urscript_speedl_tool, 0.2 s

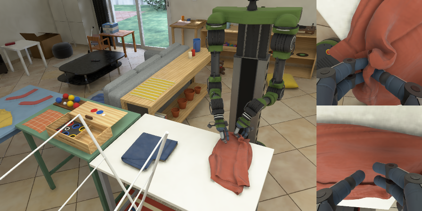R 337 1015 1181, 29 94 -18, 36 7 93, 12, tips 0 -15 145, 12 14 146, -12 14 146. L 444 1042 1228, -10 99 -3, -93 -11 -34, 0, tips 0 8 142, 12 -9 144, -12 -8 144. Base. Camera 1852, -5 52 85, 100 9 0

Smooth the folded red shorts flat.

speedl(in_tool([-0.025, -0.040, 0.041, 0.00, 0.00, 0.00]), a=5) # right
rq_move(231) # right
set_thumb([0.000, 0.000, 0.000]) # right
set_index([0.000, 0.000, 0.000]) # right
set_middle([0.000, 0.000, 0.000]) # right
speedl(in_tool([0.013, 0.012, 0.008, 0.00, 0.00, 0.00]), a=5) # left
rq_move(255) # left
set_thumb([0.000, 0.000, 0.000]) # left
set_index([0.000, 0.000, 0.000]) # left
set_middle([0.000, 0.000, 0.000]) # left
set_base([0.000, 0.000, 0.00])
